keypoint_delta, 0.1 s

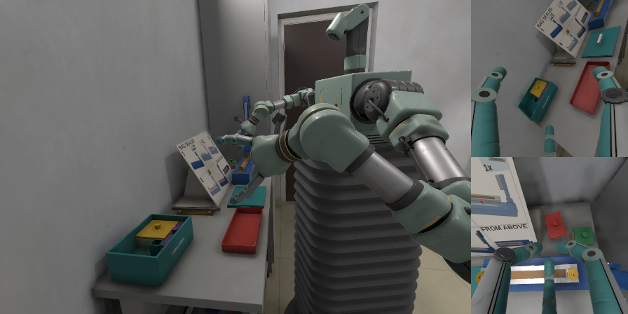R -7 253 1345, -62 78 8, 56 37 74, 27, tips 0 -21 146, 19 11 146, -19 10 146. L 5 162 547, -57 43 70, 80 10 59, 142, tips 0 82 147, 71 -41 147, -71 -41 147. Base. Camera 1279, -1 24 97, 100 6 0

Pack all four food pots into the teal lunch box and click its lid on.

R462519512498499520509503507t500500500i500500500m500500500 L500500500 B500500500
